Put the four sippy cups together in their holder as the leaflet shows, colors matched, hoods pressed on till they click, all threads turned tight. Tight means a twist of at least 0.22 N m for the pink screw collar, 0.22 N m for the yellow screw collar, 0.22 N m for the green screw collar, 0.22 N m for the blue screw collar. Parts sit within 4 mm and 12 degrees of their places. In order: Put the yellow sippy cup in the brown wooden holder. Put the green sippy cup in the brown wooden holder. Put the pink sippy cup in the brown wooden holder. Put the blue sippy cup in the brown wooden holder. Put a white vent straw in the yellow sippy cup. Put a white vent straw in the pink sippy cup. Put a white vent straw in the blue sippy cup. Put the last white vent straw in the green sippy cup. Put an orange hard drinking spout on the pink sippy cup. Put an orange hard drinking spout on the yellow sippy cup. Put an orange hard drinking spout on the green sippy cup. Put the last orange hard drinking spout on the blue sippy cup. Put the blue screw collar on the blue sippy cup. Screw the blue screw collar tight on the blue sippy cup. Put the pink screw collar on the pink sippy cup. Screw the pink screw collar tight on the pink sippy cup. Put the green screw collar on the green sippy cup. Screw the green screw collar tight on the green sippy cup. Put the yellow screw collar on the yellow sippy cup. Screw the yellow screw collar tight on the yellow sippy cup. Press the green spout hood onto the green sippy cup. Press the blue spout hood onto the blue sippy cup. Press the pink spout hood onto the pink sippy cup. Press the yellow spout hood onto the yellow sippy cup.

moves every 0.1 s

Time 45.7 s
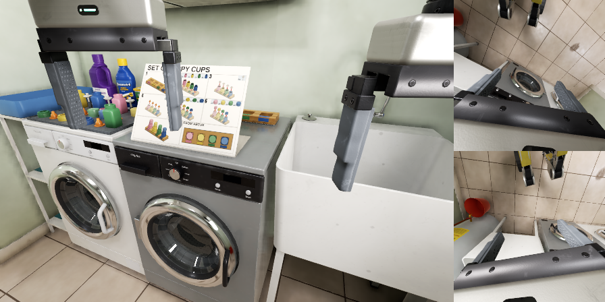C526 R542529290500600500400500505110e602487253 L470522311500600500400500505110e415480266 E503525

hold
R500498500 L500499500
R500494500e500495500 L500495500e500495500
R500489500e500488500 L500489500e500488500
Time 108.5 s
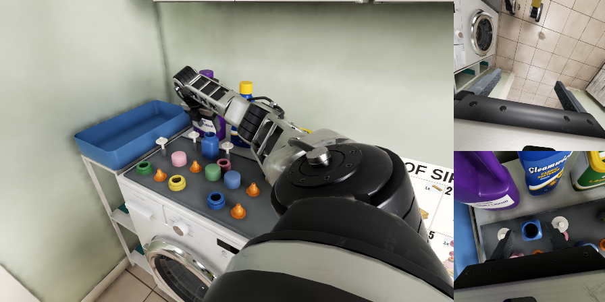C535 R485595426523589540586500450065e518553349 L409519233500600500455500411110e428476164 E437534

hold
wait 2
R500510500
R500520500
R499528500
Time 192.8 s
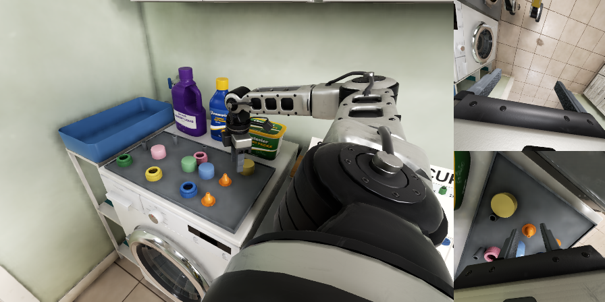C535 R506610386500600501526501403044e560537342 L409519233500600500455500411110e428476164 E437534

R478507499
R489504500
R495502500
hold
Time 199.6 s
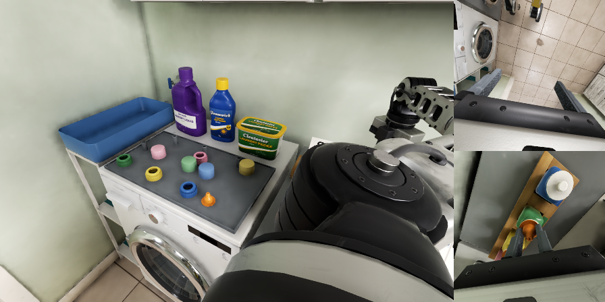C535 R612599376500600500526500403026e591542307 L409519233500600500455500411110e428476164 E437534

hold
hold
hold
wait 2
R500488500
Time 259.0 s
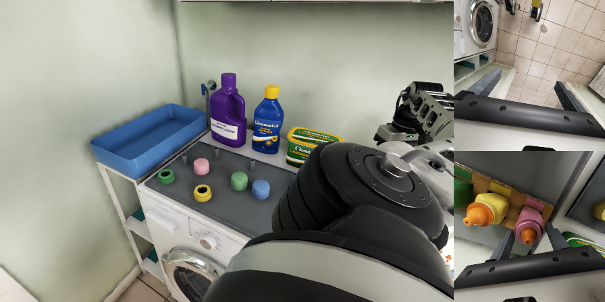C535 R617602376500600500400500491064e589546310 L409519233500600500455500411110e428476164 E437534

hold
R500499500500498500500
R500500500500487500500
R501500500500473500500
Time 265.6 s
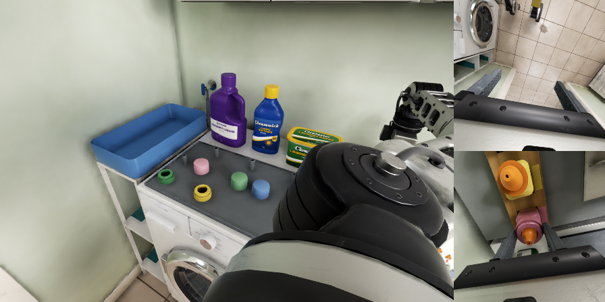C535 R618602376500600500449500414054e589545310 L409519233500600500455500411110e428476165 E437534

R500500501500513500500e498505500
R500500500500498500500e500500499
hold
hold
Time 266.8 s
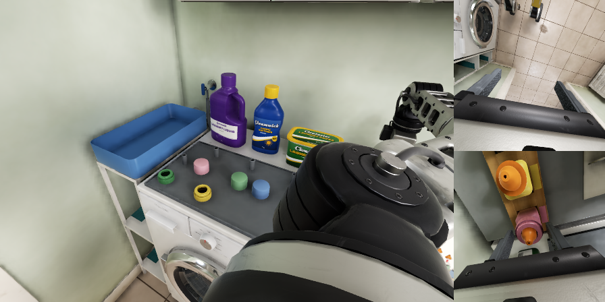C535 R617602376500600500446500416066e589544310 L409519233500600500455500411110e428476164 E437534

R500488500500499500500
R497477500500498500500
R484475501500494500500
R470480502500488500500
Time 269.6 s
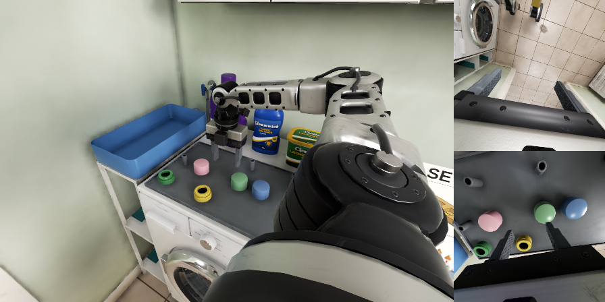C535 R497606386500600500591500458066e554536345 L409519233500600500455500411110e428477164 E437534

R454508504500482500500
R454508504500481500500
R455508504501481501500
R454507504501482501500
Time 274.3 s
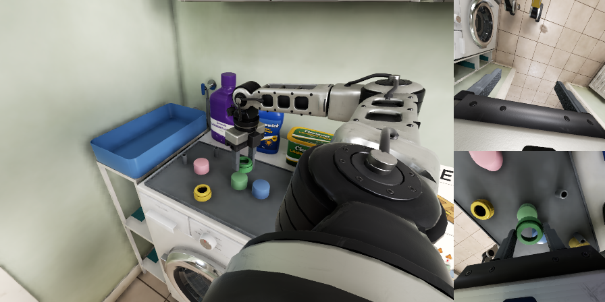C535 R516603381500600500575500567054e571538334 L409518233500600500455500411110e428476165 E437534

R553491492500489500500e532509468
R553491493500489500500
R553491493500490500500
R554490492499490499500e522502469
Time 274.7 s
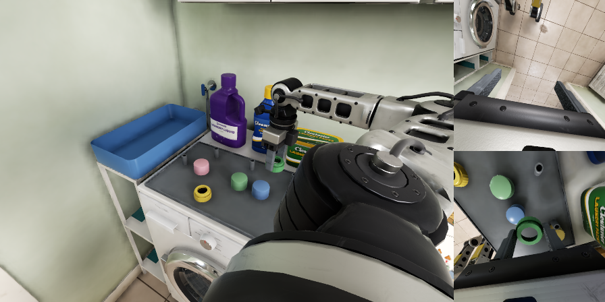C535 R539600377499600500563500578054e584541320 L409519233500600500455500411110e428477164 E437534

R554490492500489499500
R553491493500489500500
R553491493500489500500e513497475
R554491492500489499500e511498476
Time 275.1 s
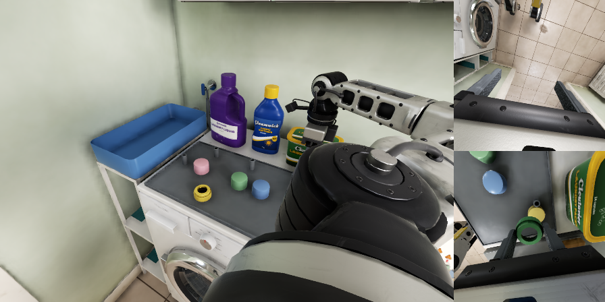C535 R562595374499600500549500587054e591540308 L409519233500600500455500411110e428476164 E437534

R554491492500490499500e509497479
R553490493500490500500e507496482
R553490492500489500500e506495483
R553491492500489499500e504495487
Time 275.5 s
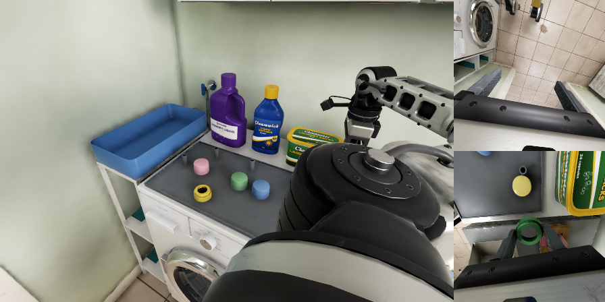C535 R585591371499600500535500594054e594539299 L409519233500600500455500411110e428476164 E437534

R553491493500489499500e503494491 Le500501500
R553492493500489500500e502492496
R554492492500489500500e501494499
R554492492500489499500e499496503
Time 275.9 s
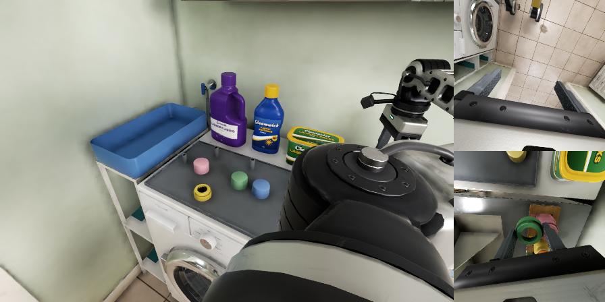C535 R608587367499600500520501598054e595536297 L409518233500600500455500411110e429476165 E437534

R554495492500489499500
R552497493500489499500
R549499494500490499500
R538499495500492499500
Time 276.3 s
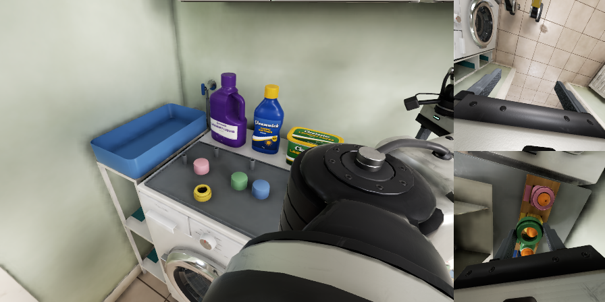C535 R630586364499600500505500600054e593534303 L409518233500600500455500411110e428476165 E437534

R526500497500495499500
R513500500500497499500
hold
hold
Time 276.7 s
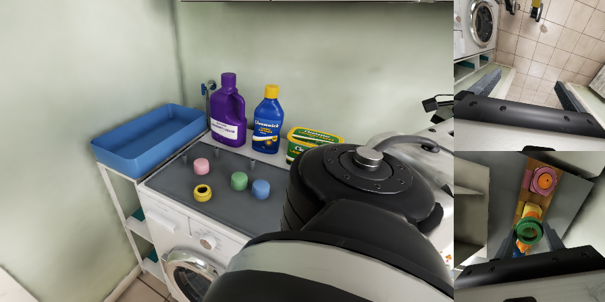C535 R637586363500600500499500600054e591533309 L409518233500600500455500411110e428476164 E437534

hold
B499500500
B490500500
B475500500
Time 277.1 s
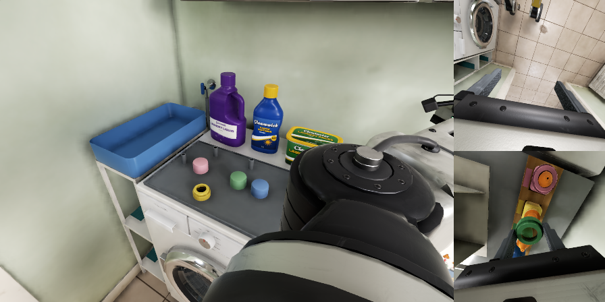C535 R638586363500600499499501600054e591533308 L409519233500600500455500411110e429476164 E437534

B460500500
B453500500
B454500500
B464500500
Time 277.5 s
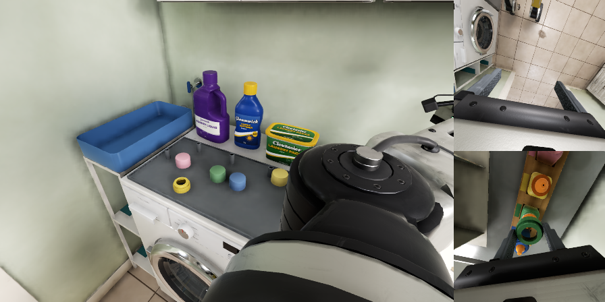C535 R637586363499600500499500600054e588533310 L409518233500600500455500411110e426476166 E437534

B480500500
hold
hold
hold
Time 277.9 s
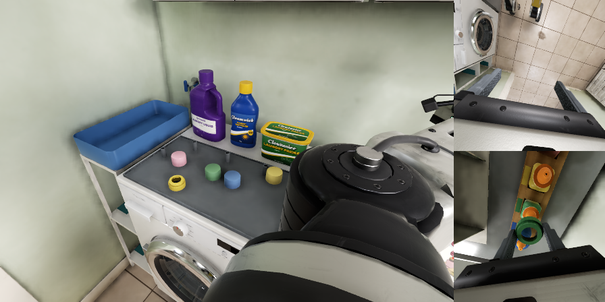C535 R637586363500600500499500600054e591533309 L409519233500600500455500411110e429476164 E437534

R501500499
hold
hold
hold
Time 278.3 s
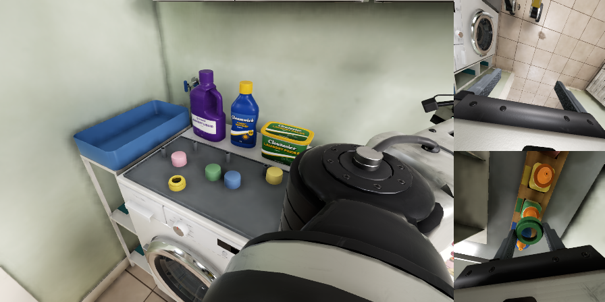C535 R637586363500600500499500600054e591533309 L409518233500600500455500411110e428476164 E437534

hold
hold
hold
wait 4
R494506504
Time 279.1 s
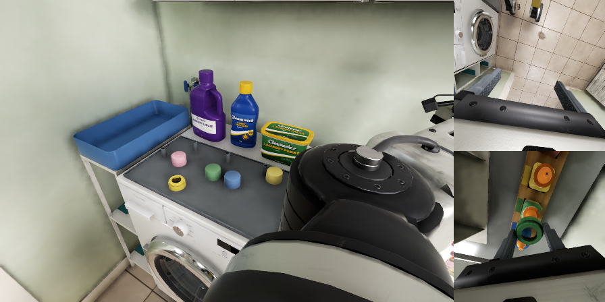C535 R637586363500600500499500600054e591533309 L409518233500600500455500411110e428476165 E437534

R489514507
R491522505
R497525501
R500522500501500500500
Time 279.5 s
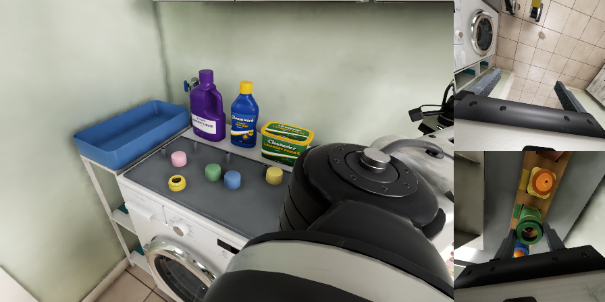C535 R634594365500600500499500600054e591538308 L409518233500600500455500411110e428476164 E437534

R500517500
R500513500
R500509500
R500505501
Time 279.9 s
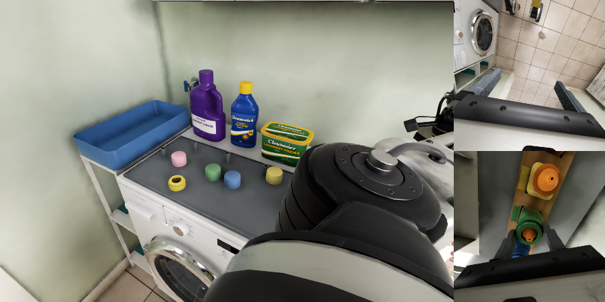C535 R634600365500600500499500600054e591541307 L409518233500600500455500411110e428476164 E437534

hold
hold
hold
R500500500500513500500
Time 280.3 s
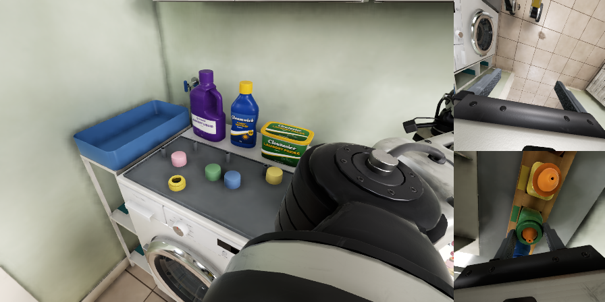C535 R634601365500600500499500600054e591541308 L409518233500600500455500411110e428476165 E437534

R500500500500528500500
R500500500500541500500
R500500500501549500500
R500500500501553500500
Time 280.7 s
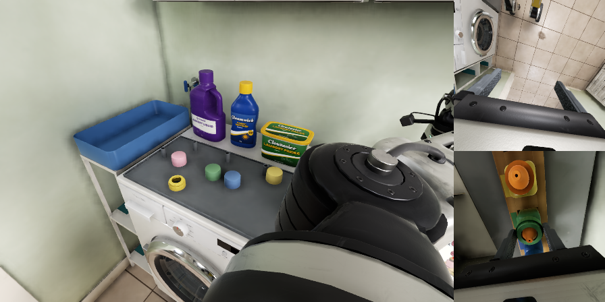C535 R634601365500600500552500585054e591541307 L409518233500600500455500411110e428476164 E437534

R500500500500554500500e500503501
R500500501500555500500
R499500501501555500500
R499501501501554500500
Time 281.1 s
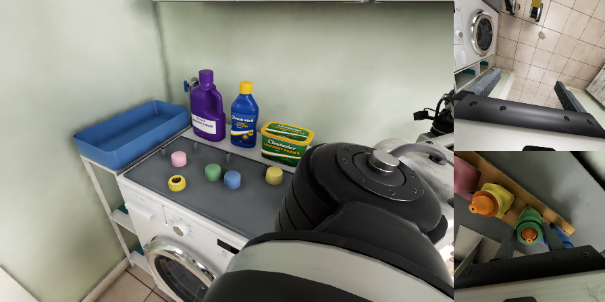C535 R634601365501600500598499521054e591541307 L409518233500600500455500411110e428476164 E437534

R500501501501554501500
R500501501501554501500
R499501501500554501500e499503502
R499501501500554501500
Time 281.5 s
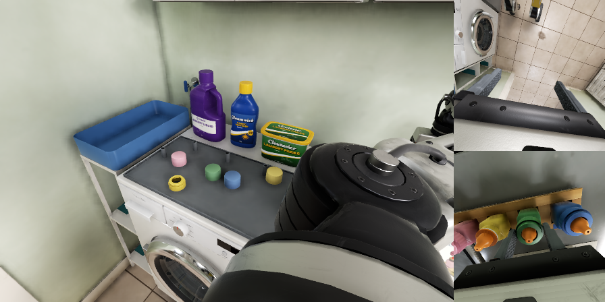C535 R635601365501600500588499453054e591542308 L409519233500600500455500411110e428476165 E437534

R499501501501554501500
R499501501501554501500
R499501501501554501500
R498501501501554501500e500504500
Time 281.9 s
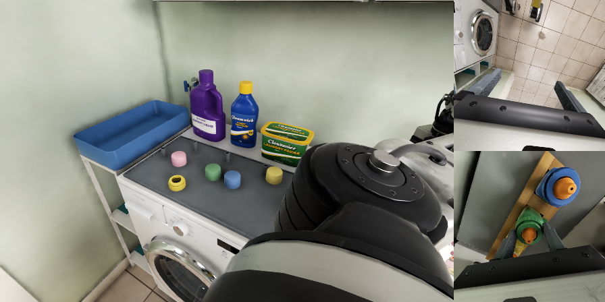C535 R635601365501600500518500402054e591542308 L409518233500600500455500411110e428476165 E437534

R498501501501554501500
R499501502501555501500
R499501501500555501500
R499501501500554501500
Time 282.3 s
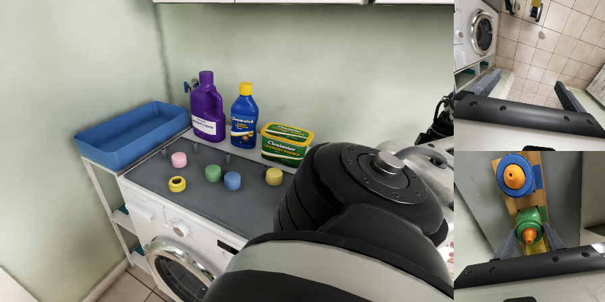C535 R634602365500600500441500419054e590544308 L409520233500600500455500411110e428477164 E437534

R500501500500554500500
R500501500501554500500
R500501500501553501500e501506500
R500501500500545501500
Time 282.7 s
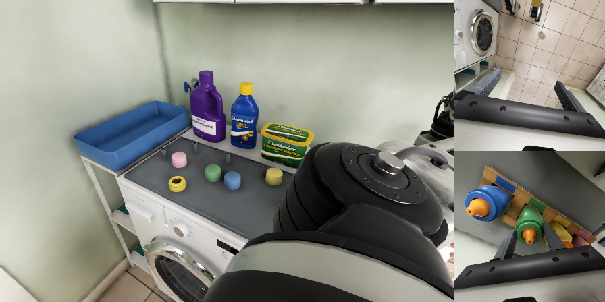C535 R634602365500600500401500485054e591544308 L409519233500600500455500411110e428477164 E437534

R499501501500535500510
R499501501500520500500
hold
R501501500500501501500
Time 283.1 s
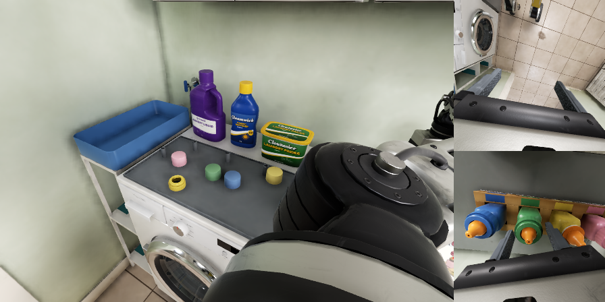C535 R634601365500600500402500518064e591544308 L409518233500600500455500411110e428476165 E437534

R500500500500498500500
R500500500500486500500
R501500499500473500500
R500500500500459500500
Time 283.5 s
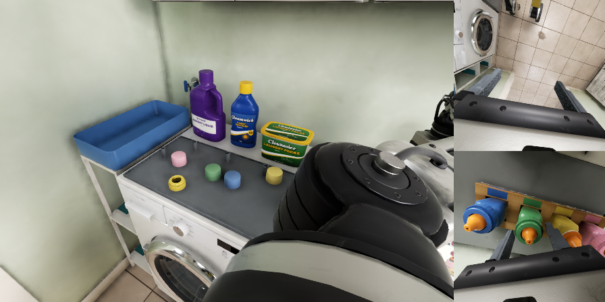C535 R634601365500600500400500504064e590544308 L409518233500600500455500411110e428476165 E437534

R500500500500450499500
R500500499500446499500
R500499499500445500500
R500500500500444500500
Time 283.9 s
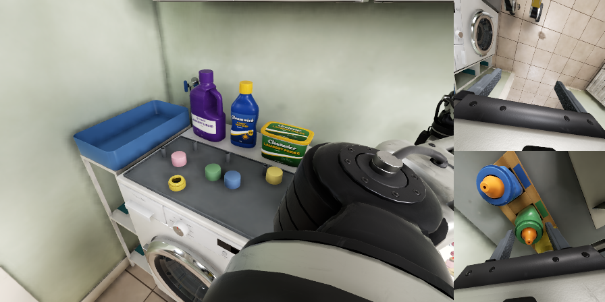C535 R634601365500600500430500429064e591543307 L409518233500600500455500411110e428476165 E437534

R500500501500445500500
R500500500500445500500
R500500500500445499500e501502500
R501500500500445499500
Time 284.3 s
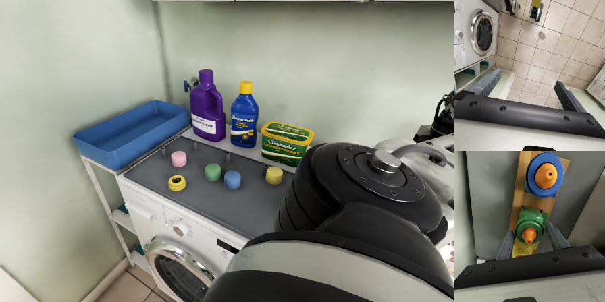C535 R634601365500600500504500400064e591542308 L409518233500600500455500411110e428476165 E437534

R500500500500445500500
R500500500500444500500
R500500500500444500500
R500500500500445500500
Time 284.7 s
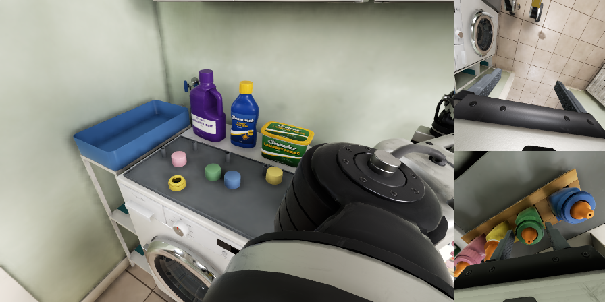C535 R634601365500600500569500428064e591542308 L409518233500600500455500411110e428476164 E437534

R500500500500445500500
R500500500500445500500
R500500500500445500500e499502498
R500500500500445500500
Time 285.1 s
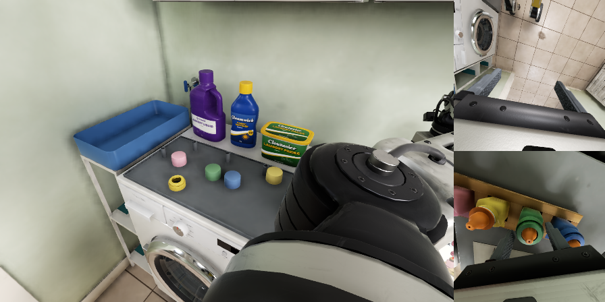C535 R634601365500600500599500511064e591542308 L409518233500600500455500411110e428476164 E437534

R500500500500445500500
R500500500500445500500
R500500500500445500500
R500500500500445500500
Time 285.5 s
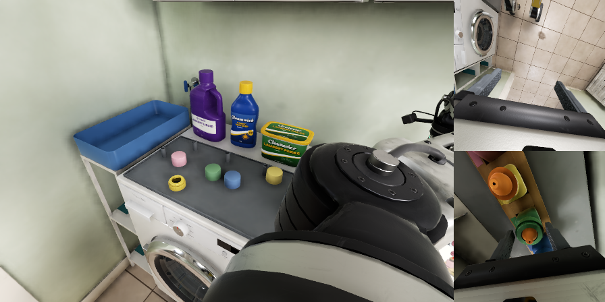C535 R634601365500600500560500580064e591541308 L409518233500600500455500411110e428476165 E437534

R500500500500445500500
R500500500500445500500
R500500500500446500500e500501501
R500500500500454500500
